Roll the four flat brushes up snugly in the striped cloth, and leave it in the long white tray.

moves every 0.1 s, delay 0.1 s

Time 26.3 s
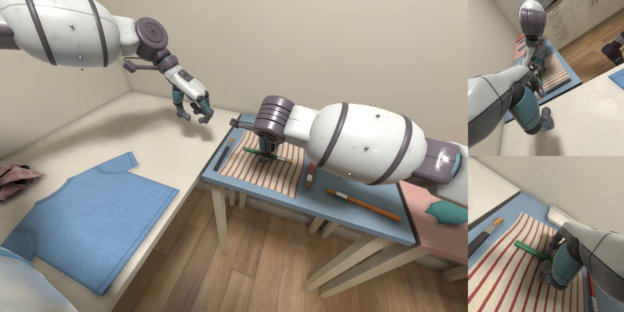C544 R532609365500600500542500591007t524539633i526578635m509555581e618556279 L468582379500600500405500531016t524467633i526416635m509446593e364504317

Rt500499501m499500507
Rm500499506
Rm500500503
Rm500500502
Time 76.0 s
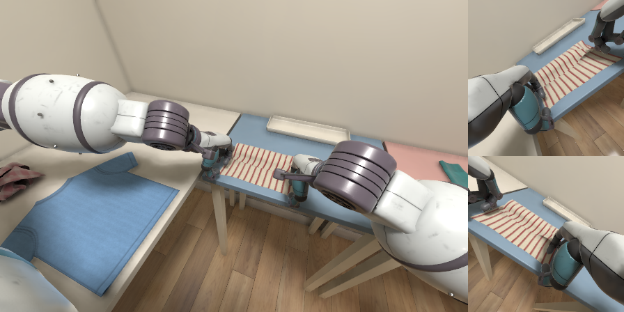C544 R543605324492600503525499597015t524533633i526582635m509554593e635590242 L491605345508600497450501414014t524467633i526420635m508446592e358534317

Rt500502500i500499500m499500500 L500500500t500499500i500498500m500500501
R501504500t500502500i500498500m500500499 L500504500
R501510500i500502501m500500501e502502495 L500510500
R500514500e502503494 L500514500
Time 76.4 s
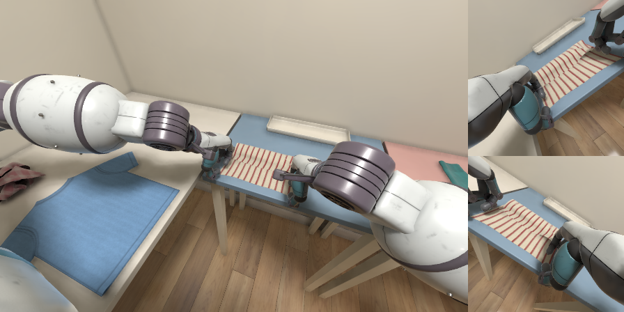C544 R543606324492600503525499597012t524534633i526580635m509554592e635591242 L491606345508600497450501414012t524465633i526419635m509446593e358534317

R500513500 L500514500
R500509500 L500510500
R500504500
hold
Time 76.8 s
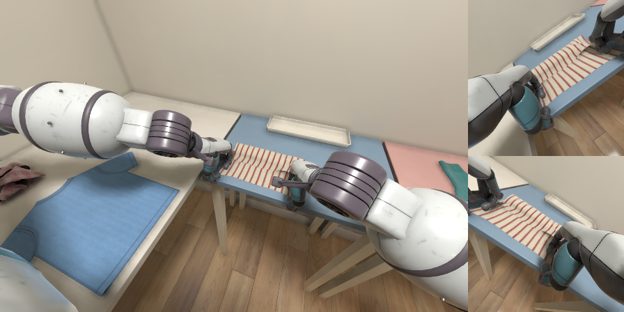C544 R543610324492600503525499597013t524534633i526581635m509554593e635592240 L491610345508600497450502414012t524465633i526419634m509446593e359536318

Li499499501
Ri499500500 Lt499501501
R500501501t500503500i500497500 Lt500498501i500502501
R501501502t500505500i500496500 L501502502t500496501i500504501
R501501504i501496500 L501502504
R502501505i501496500 L501502504t500497500i501504500
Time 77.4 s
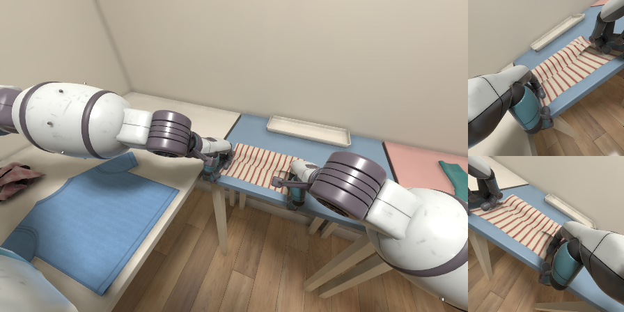C544 R543610325492600503525499597010t524537633i526579635m509554593e635592240 L491610346508600497450502414010t524463633i526420635m509446593e359536318

R502501504i500496501 L501502504i501504501
R502501504t500501500i500496501 L502503504i501504501
R501501504t500502501i500496501 L502502504t500498501i500504501
R501501504t500503500i501496500 L501503504t500497501i500504501
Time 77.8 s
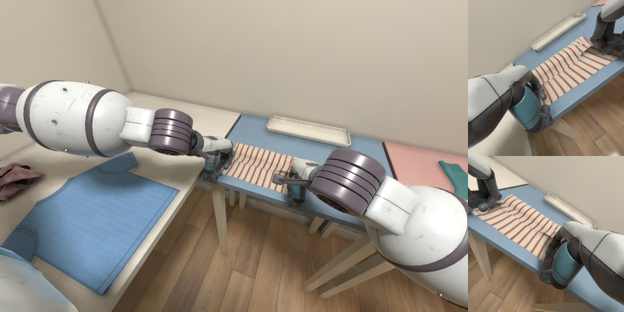C544 R544610326492600503525499597004t524540633i527574635m509554593e635592240 L492610347508600497450502414004t524460633i527426635m509446593e360535319

R501501503t500504500i501496500 L501503504t500496501i500504501
R501501502t500504500i501496500 Li500504501
R501499502t500504500i500496500 L500501502t500496500i500504501
R501495502t500504500i500496500 L500497502t500496500i501504500
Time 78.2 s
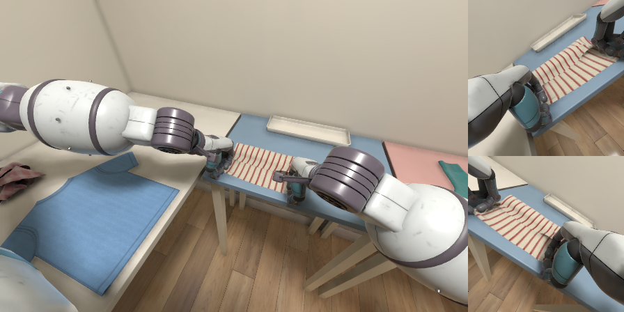C544 R544610327492600503525499597000t524543633i528569635m509554593e635592241 L492610348508600497450502414000t524457633i528432635m509446593e360535319

R502492503t500504500i500496500 L500493503t500496500i501504500
R502490503t500504500i501496500 L500490503t500496500i501504499
R502491502t500504500i501496499 L500492502t500495500i500504499
Rt500505500 L500496501t500497498i500503498
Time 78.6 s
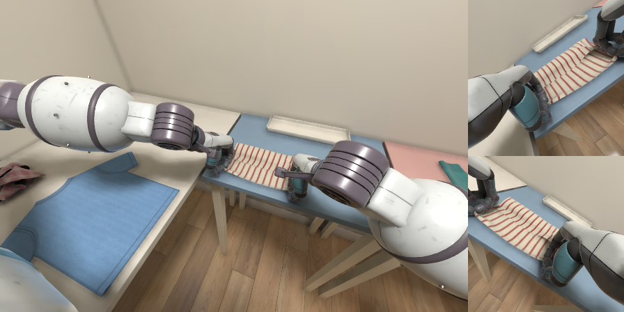C544 R545608328492600503525499597000t524547633i528565635m509554593e635591241 L492608349508600497450501414000t524454634i528435636m509446593e360534319

Ri500497499 Lt501490494i501509494m500500497
Rt500504498i500497498 Lt502484491i503515490m500501496
Rt502510494i502490494m500500497 Lt503481489i504517488
Rt503517489i504484489m500499496 Lt503482490m500500496
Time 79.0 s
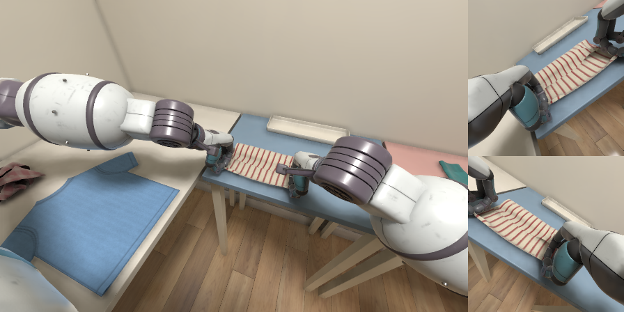C544 R545606328492600503525499597000t524548635i528564636m509554593e635590242 L492607349508600497450501414000t524452633i528436635m509446591e360534319

Rt503519488i503482487 Lm500500496
Rt503518489m500500496 Lm500500496
Rm500500496 Lm500500496
Rm500500496 Lm500500496
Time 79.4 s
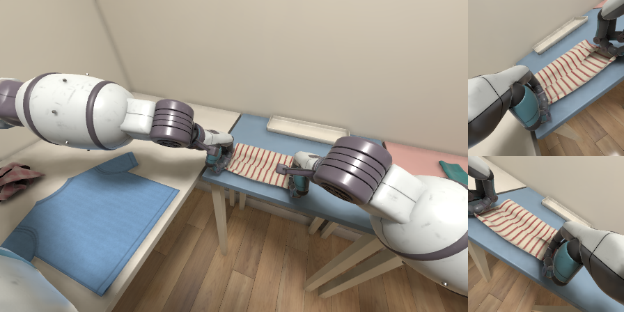C544 R545606328492600503525499597000t522550633i528563635m509553589e635590242 L492607350508600497450501414000t524452633i528437635m509446586e360534319

R503493506m500500496 L502493506m500500496
R507482515m500500496 L506482516m500500496
R511475523m500500496e502483514 L509475524m500499497
R512475526m500500497e501482515 L511475527
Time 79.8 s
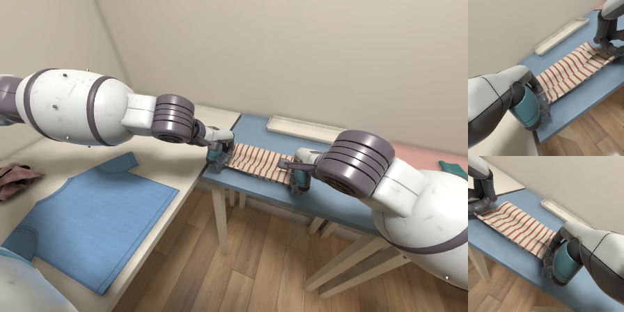C544 R547603331492600503525499597000t522550633i528563635m509554583e635588244 L493603352508600497450502414000t524452633i528437635m509446581e361533320

R512477528m500501497e500484514 L512477529m500498499
R512479529e498486514 L512479530
R513485530m500502498e498489512 L512485530
R513492530e497493510 L512491530
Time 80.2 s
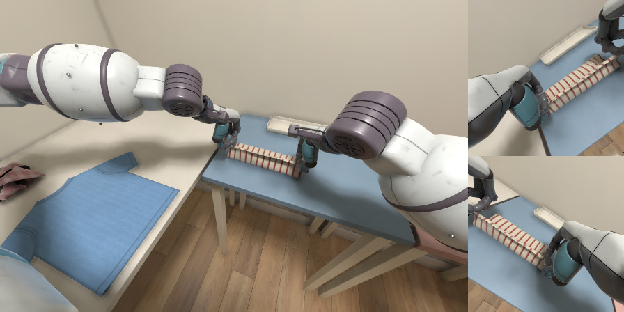C544 R551593342492600503524499597000t522550633i528563635m509554580e635581250 L498594364507600497449501414000t524452633i528437635m509444579e366528324

R512500529e497497507 L512499529
R512507528e496500505 L512507529
R511512526e497503503 L511512526
R510515523 L509514523
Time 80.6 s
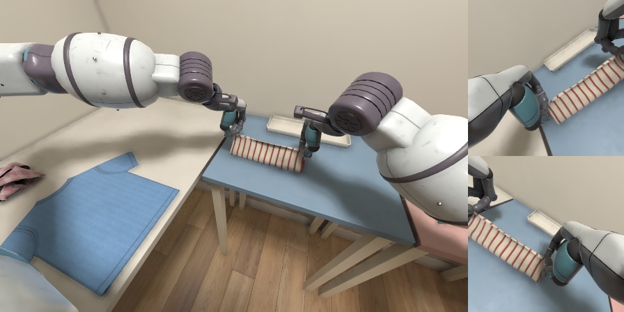C544 R556593355492600502524500597000t522550633i528563635m509556579e633579254 L503593376507600497449501414000t524452633i528437635m509444579e372526330

R508516518 L507516518
R506517515 L506517515
R505517512 L505517512
R504518511 L504517512
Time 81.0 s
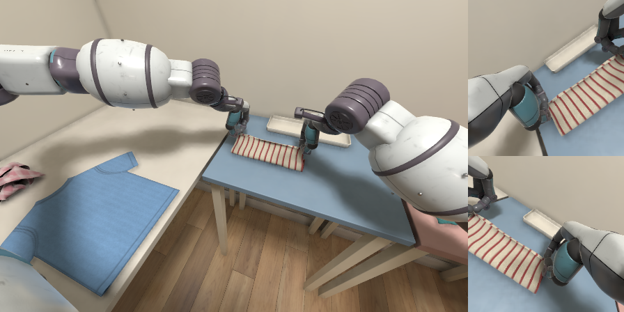C544 R560598363492600503525499597000t522550633i528563635m509556578e632581255 L506599384507600497449501414000t524452633i528437635m509444579e378527333

R503513508 L504513508e505507504
R502507504 L502507504
hold
hold
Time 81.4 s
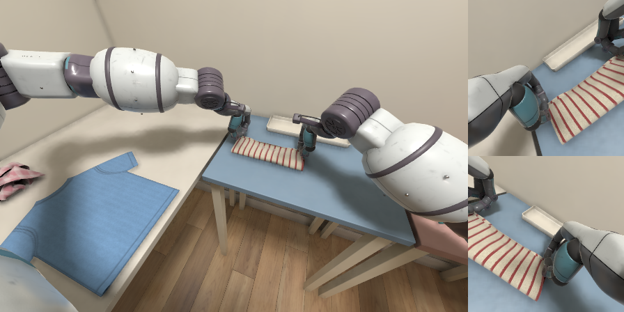C544 R561604366492600503525499597000t522550633i528563635m509556579e631584254 L508604388508600497450501414000t523452634i528437635m509444579e380529335

hold
hold
R502500505 L502500505
R504500510 L504500510
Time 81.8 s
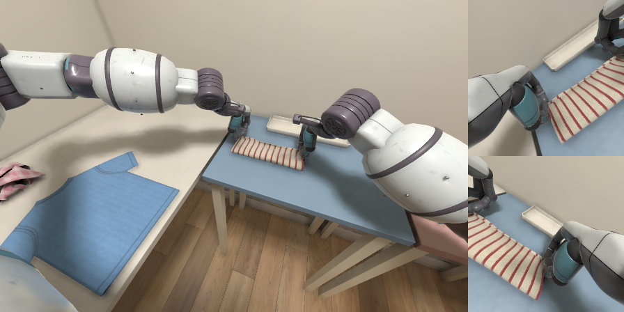C544 R561604366492600503525499597000t522550633i528563635m509556578e631584254 L508604388508600497450501414000t523452634i528437635m509444579e380529335

R505500513 L505500513
R505501512 L505500512
R503500507 L503499507
R501499502 L501499503
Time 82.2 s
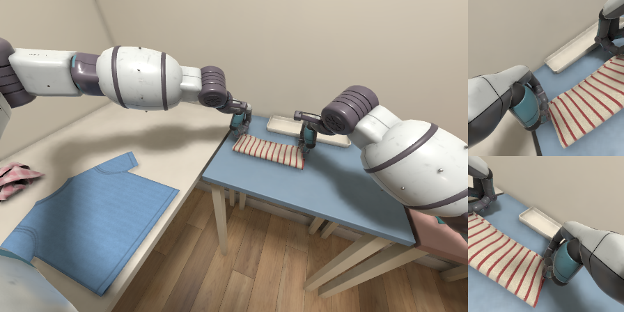C544 R563604371492600503525499597000t522550633i528563635m509556579e630583256 L509604392508600497450501414000t523452634i528437635m509444579e383529337

hold
hold
hold
hold
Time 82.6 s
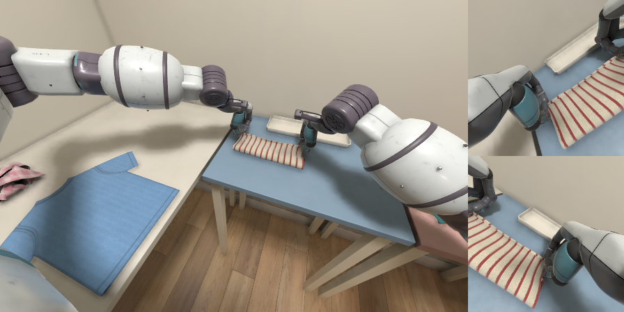C544 R563604371492600503525499597000t522550633i528563635m509556578e629583257 L510604393508600497450501414000t523452634i528437635m509444579e383529337

R500500501t504515491i503486490m500500501 L500500502t503484491i503513491m500500501
R501499503t503503497i501498496m500499506 L501499503t502495495i501501496m500501506
R502499504t502490500i498513500m500499511 L502499504t501508499i498487500m500502510
R502498504t502500500i500503500m500501509e501495502 L502498504t501499500i499496501m500500508
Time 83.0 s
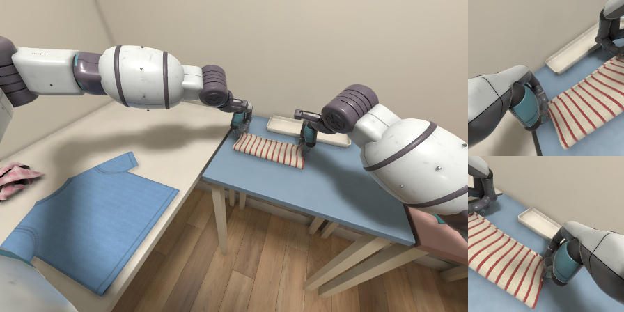C544 R563604372492600503525499597000t522550633i528564635m509555580e629583257 L510604393508600497450501414000t523452634i528436634m509445580e383529337

R502493505t501497501i499505502m500501508 L502492505t500502502i498494503m500499508
R502486504t500499501i499502501m500500505 L502486503t500502501i499497501m500501504
R497487492t500493500i499507500 L498487492t500507500i499493500m500501504
R492493479500499500500t500490500i499510499 L493493478500499500500t500510500i499491499e486503492
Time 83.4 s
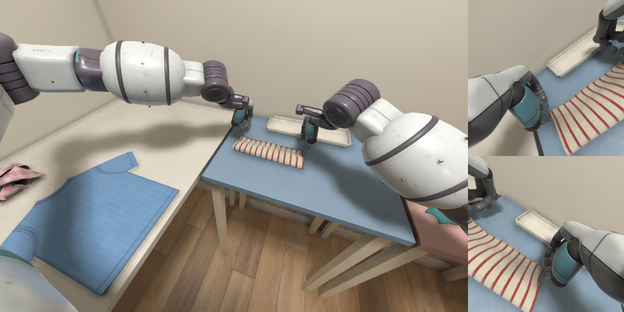C544 R564601374492600503525499597000t524547633i527570636m509555591e629581258 L511601395508600497450501414000t524454633i527429636m509445591e384527338

R488498469t500489500i499511499 L488498468t500512501i499489500
R487501467t500489501i499511500 L487502465500499500500t500512501i499489500
R487505468t500489500i498511500e508505485 L487504467t500511501i498489500
R489508473t500490501i498510500e506504487 L489508471t500509499i499491500
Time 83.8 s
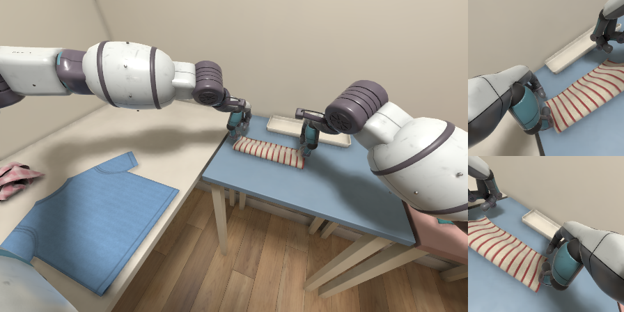C544 R560599363492600504524498597014t524535633i526583635m509555593e632582254 L507599384508600498451502413016t524467634i526416635m509446593e378528334

R493506484t500492501 L493506483
Rt500496500 L498503494
R500501500i500501500
hold
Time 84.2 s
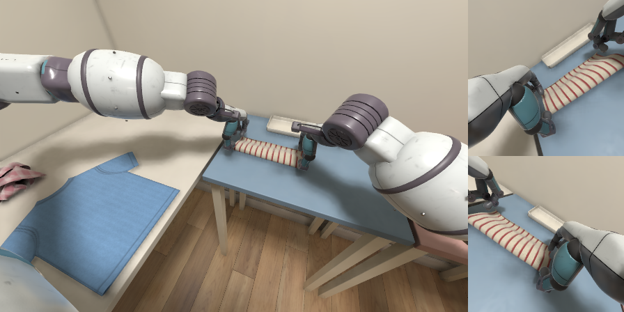C544 R557602356492600504524498597029t524524634i524592635m509555593e634584251 L504602376508600498451502413029t524476633i525408635m509446593e374529331

hold
hold
R500511500 L500511501
R500522500 L500522502500501500500
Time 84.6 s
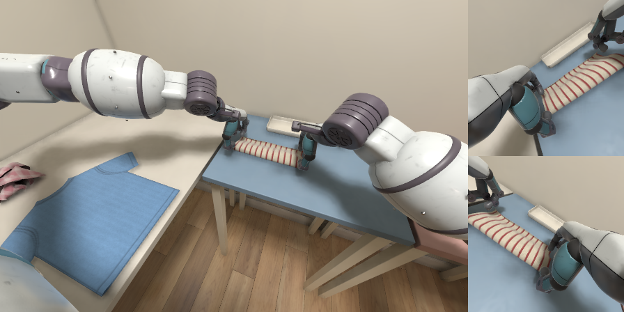C544 R557602355492600503524499597029t524524633i524593635m509555593e633584251 L504602376508600497451502413029t524476633i525407635m509446593e374529331

R500526500 L500525502
R500519501 L500519501e503508502
R500510500 L500511500e501507501
hold
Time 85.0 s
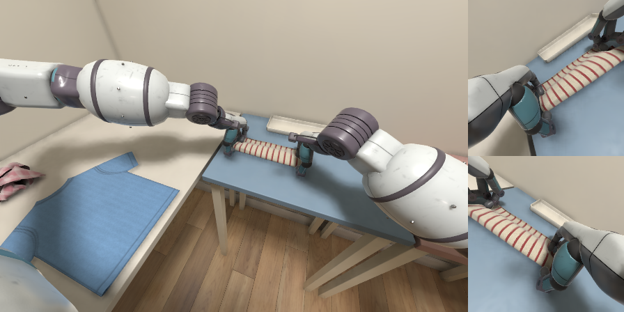C544 R557610355492600503524499597029t524524633i525592635m509555593e633588248 L504610377508600497450501413029t524476633i525408635m509446593e375532332

hold
hold
Rt500502500i500497501 L500503499t500498501i500503501
R499501501t500504500i500495501 L501502499t500495501i500505501
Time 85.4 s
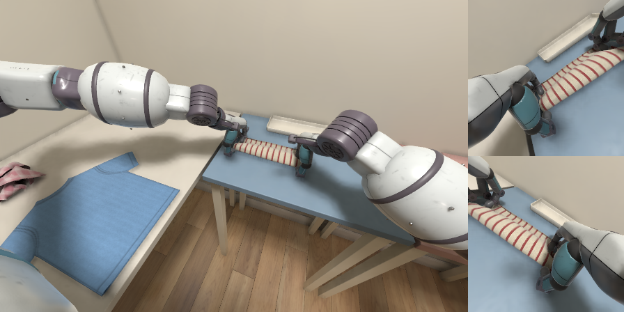C544 R557610356492600503524499597029t524524633i525592634m509555593e633588248 L504610377508600498450502413029t524476633i525408634m509446593e375532332

Rt500504500
R499500500t500505500i501495501 L501501500t500496500i500505500
Ri501495500 Lt500497500i500505501
R499501500t500503500i501495500
